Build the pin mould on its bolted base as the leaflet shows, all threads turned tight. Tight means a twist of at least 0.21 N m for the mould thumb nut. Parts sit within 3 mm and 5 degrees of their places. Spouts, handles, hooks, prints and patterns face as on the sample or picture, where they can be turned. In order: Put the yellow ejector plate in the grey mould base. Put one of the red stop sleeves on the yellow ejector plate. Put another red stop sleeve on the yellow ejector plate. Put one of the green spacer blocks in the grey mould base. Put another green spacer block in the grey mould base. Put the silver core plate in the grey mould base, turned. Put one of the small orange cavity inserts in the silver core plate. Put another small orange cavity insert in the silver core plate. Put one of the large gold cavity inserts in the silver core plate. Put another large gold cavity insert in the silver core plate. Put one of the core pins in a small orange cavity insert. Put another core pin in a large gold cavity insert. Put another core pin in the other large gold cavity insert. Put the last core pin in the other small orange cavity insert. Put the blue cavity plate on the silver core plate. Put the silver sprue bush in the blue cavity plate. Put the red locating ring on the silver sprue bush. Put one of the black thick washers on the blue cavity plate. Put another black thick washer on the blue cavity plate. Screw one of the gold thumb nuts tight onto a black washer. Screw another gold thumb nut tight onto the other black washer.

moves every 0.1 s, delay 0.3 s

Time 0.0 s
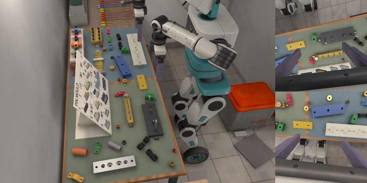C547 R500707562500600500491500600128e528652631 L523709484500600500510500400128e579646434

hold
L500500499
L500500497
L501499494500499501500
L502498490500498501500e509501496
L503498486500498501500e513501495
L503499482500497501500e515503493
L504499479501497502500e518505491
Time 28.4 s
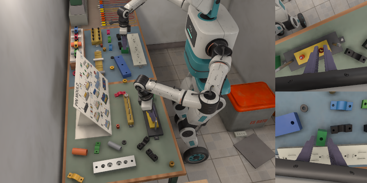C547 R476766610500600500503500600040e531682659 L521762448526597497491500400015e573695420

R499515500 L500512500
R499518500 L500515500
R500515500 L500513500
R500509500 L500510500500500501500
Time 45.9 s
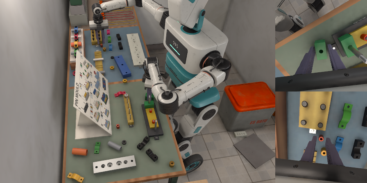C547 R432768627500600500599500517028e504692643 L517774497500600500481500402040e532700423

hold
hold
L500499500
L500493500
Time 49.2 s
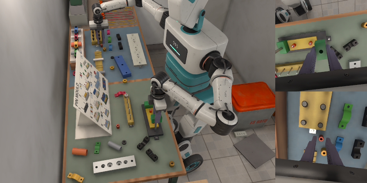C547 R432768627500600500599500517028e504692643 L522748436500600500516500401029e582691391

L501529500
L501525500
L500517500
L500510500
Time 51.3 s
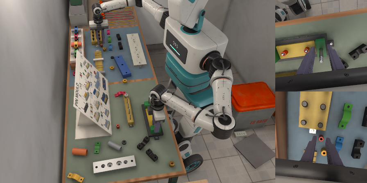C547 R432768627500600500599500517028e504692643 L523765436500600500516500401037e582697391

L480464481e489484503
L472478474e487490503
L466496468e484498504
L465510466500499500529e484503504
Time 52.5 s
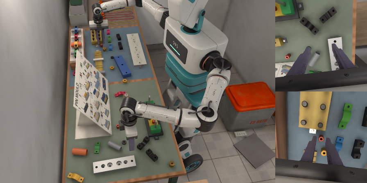C547 R432768627500600500599500517028e504692643 L487757403501600501518501402066e562693397

L476519477
L481514483
L488510489
L494506494
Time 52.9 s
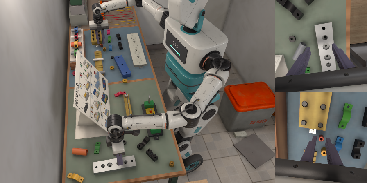C547 R432768627500600500599500517028e504692643 L475766391501600501519501402066e548697406

hold
L499501499
hold
hold
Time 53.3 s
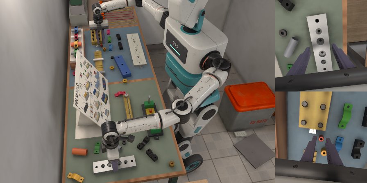C547 R432768627500600500599500517028e504692643 L472769388500600500519500402066e544698409

L500504500
L500508500
L499512500
L499514500
L500512500
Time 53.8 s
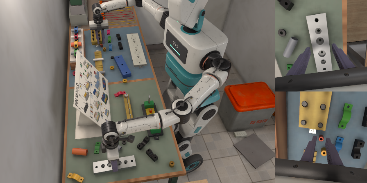C547 R432768627500600500599500517028e504692643 L472770388500600500519500402066e544699409

L500508500
hold
L500501500
L500500500500500500460
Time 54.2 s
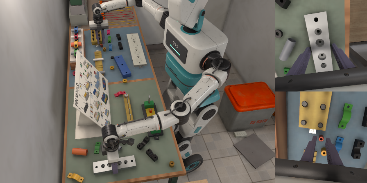C547 R432768627500600500599500517028e504692643 L472775388500600500519500402066e543701410

L500500500500500500460
L500500500500500500460
hold
L500500500500500500460
L500500500500500500490
L500499500500500500490
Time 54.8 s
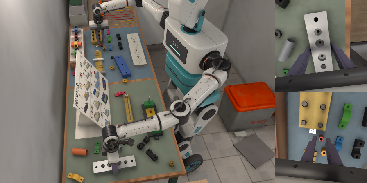C547 R432768627500600500599500517028e504692643 L471776388500600500519500402063e543702411

L500494500500500500490
L501486501
L502476503
L503469505500501500500e508483492
L507469510500507500500
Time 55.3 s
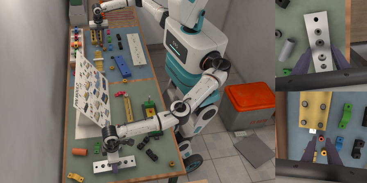C547 R431768627500600500599500517028e504692643 L472776388500600500519500402056e543702410

L510471515500514500500
L514476521500517500500
L517480525500518500500
L520484528500519499500
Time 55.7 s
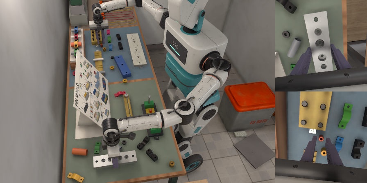C547 R432768627500600500599500517028e504692643 L473765391500600500514500401056e547696406

L521487530501519499500
L521488530501519500500
L520488530501518500500
L520488530501518500500e512495494
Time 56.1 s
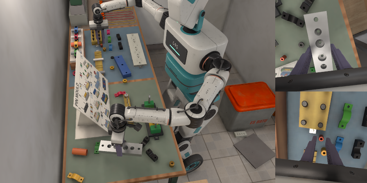C547 R432768627500600500599500517028e504692643 L482756403500600499483499402056e558693399

L520488531500519500500e511494495
L520488531500519500500e507494497
L520489530501519499500e505495498
L520489530501519499500
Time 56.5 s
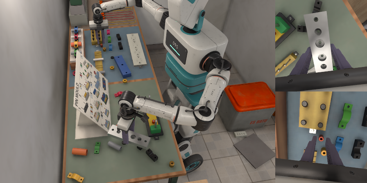C547 R432768627500600500599500517028e504692643 L490752415500600500459500409056e563692397

L521488530500518500500
L521488530500518500500
L520489529500519499500
L520489530501519499500
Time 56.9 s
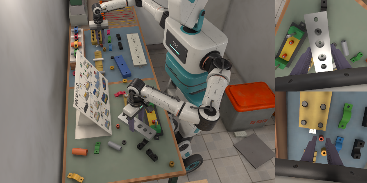C547 R431768627500600500599500517028e504692643 L499747428500600500434500425056e566690395

L520489530501518500500
L521490530500518500500
L520493530500518500500
L517501526500517499500e493496503
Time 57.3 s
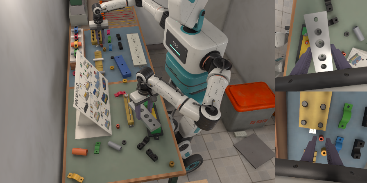C547 R431768627500600500599500517028e504692643 L508743441500600500415500448056e566688395

L514508520500514499500
L508510512500510500500
L503508505501506500500
L501504501
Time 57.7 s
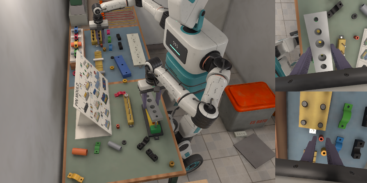C547 R432768627500600500599500517028e504692643 L518742455500600499403500476056e563687397

L500500500500501500500
hold
L500498500
R500501500
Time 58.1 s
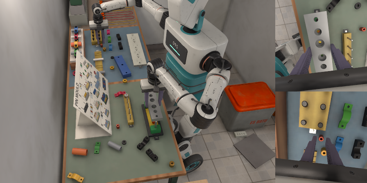C547 R432768627500600500599500517028e504692643 L519745457500600500401500483056e563689397

R501506500 L500502500
R501511500 L500506500
R500512500 L500509500
R500510500 L500512500
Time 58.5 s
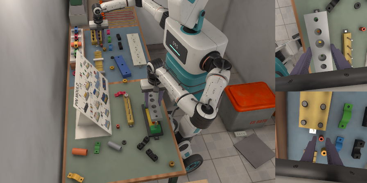C547 R431769627500600500599500517028e504692643 L519745457500600500401500484056e563689397

L500519500
R500501500 L501525500
L500526500
L500522500
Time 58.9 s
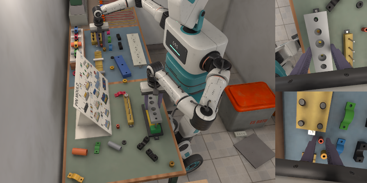C547 R432774627500600500599500517028e504692643 L519751457500600500401500484056e563691397

L500515500
L500508500
L500503500
hold
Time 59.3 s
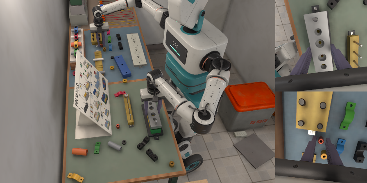C547 R432774627500600500599500517028e504692643 L519762457500600500401500484056e563697396

hold
R500500500500501500472 L500500500500500500510
L500500500500500500507
hold
hold
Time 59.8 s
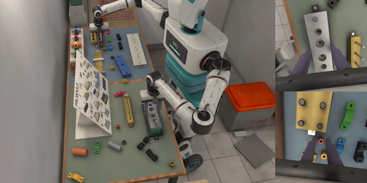C547 R432774627500600500599500517028e504692643 L519764457500600500401500484056e564698396

hold
hold
R500497500 L500497500
R500491500 L500492500
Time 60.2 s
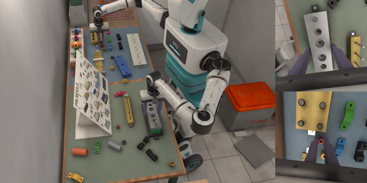C547 R432774627500600500599500516017e504692643 L519764457500600500401500484063e564698396

R501481497 L498485500
R504470493 L495478498
R510467483 L484480495
R517471470 L470490492e487492506
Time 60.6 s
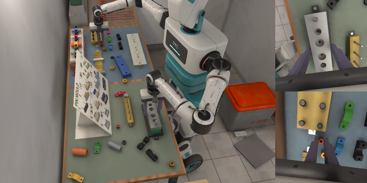C547 R432771626500600500599500516017e504692643 L519761457500600500401500484063e564697396

R521478460 L460497488e484495508
R524487455 L454500486e479498512
R525492454 L451503486500499500465e477501514
R525494453 L450504485e476502516
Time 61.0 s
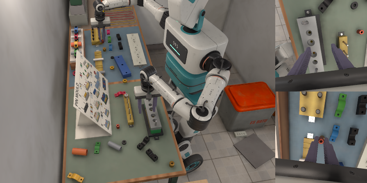C547 R437757616499600501599501516017e507692644 L509755454500600500401500484063e560694398

R526494452 L451508485e478502516
R526493453 L454514486
R526493453 L462519489
R526494453 L475524493
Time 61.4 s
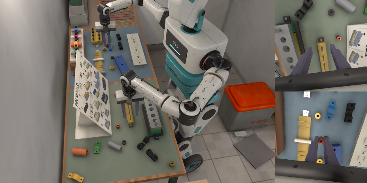C547 R448753596499600501599501516017e506691644 L487756448501600501401501483044e550693404

R525494453e480486485 L487524496
R525493453 L494518498
R526493453 L498509499
R526493453 L500504500
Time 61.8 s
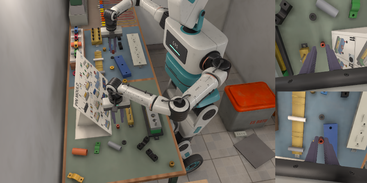C547 R460751575500600501599500516017e500689640 L473765444501600500401501483028e541697411

R525493453e474483469
R525493454e475481465
R525493454e476483461
R525493453e478483457
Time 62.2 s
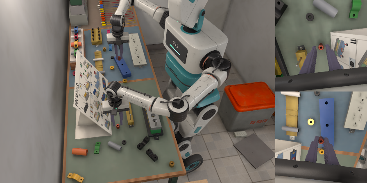C547 R471747554500600501599500516017e489682629 L472768444500600500401500483028e541699412

R525493453e481483453
R524492453e484485451
R525493454e488486450
R525493453e492487450
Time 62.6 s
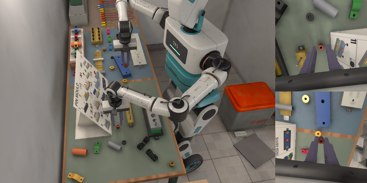C547 R482744534500600501599500516017e478673611 L472768444500600500401500483028e541699412

R525493453e497488448
R525493454e501490448
R525493454e505491449
R526493454e508493450
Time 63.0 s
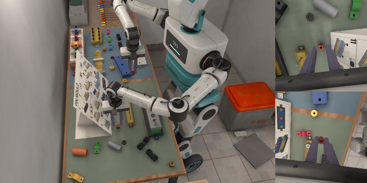C547 R494741513500600501599500516017e472667587 L472768444500600500401500483028e541699412

R525495454e511495451
R525499454e514498452
R524508456e516503455
R521519460
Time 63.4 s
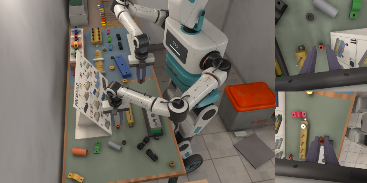C547 R505738492500600501599500516017e474663563 L472768444500600500401500483028e541699412

R515527470
R508531483
R503527493
R501518498
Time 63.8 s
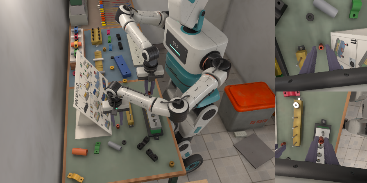C547 R515744474500600501599500516017e482664541 L473768444500600500401500483028e541699412

R500510500
hold
hold
hold
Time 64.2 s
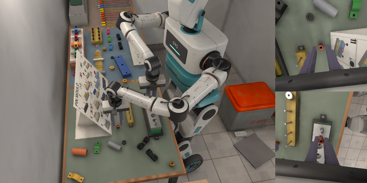C547 R517754470500600500599500516017e483670535 L472768444500600500401500483028e541699412

R499502499 L500506500
R499505499 L500512501
R499508499 L500513501
R500508499 L500510501
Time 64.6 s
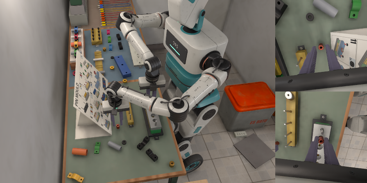C547 R517754471500600500599500516017e483670535 L472768444500600500401500483028e541699412

R500507500 L500506500
R500507500
hold
hold
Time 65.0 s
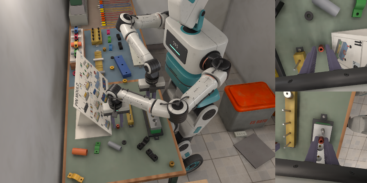C547 R517757470500600500599500516017e483672535 L473773444500600500401500483028e541701413

R500503500 L500500500
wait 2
R500506500
R500509500
hold
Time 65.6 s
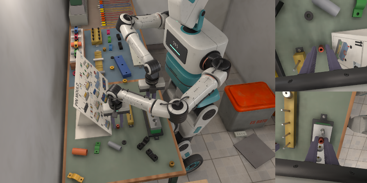C547 R517758470500600500599500516017e483672534 L473774444500600500401500483028e541702413

R500506500
hold
hold
R500503500
R500501500500500500510 L500500500500501500472
R500500500500500500508 L500500500
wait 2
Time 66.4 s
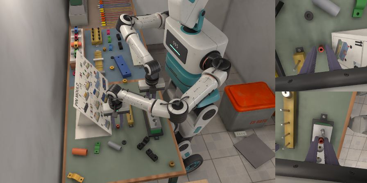C547 R517759470500600500599500516017e483673534 L473774444500600500401500483028e541702413

hold
hold
R500499500
R500494500 L500499500
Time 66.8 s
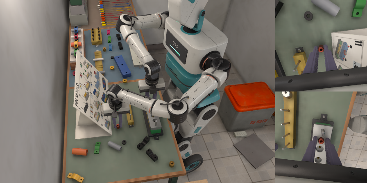C547 R517759470500600500599500516025e483673534 L473774444500600500401500484017e541702413

R499487500 L500497500
R498477503500502500500 L500494500
R496468507500505500500 L502491500
R491466517500507500500 L509484500
R485471528500508500500 L518478500
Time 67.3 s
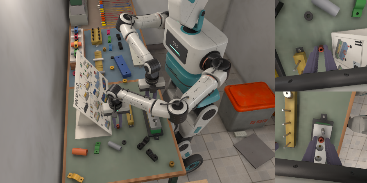C547 R517756470500600500599500516025e483671535 L473773444500600500401500484017e541701413

R480483538500509500500 L530477500e519488482
R477496543500509499500 L540479500e525488479
R476504545501508500500 L544481500e528490479
R475508546501508500500e490501548 L545481500
